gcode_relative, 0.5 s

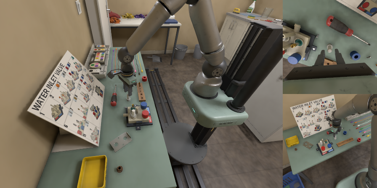R 505 -12 886, 0 0 -100, 49 -87 0, 32. Base. Camera 515 555 1379, -11 -73 -67, -99 13 3

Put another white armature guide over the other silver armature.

G91 G1 X0.4 Y0.3 Z-31.4
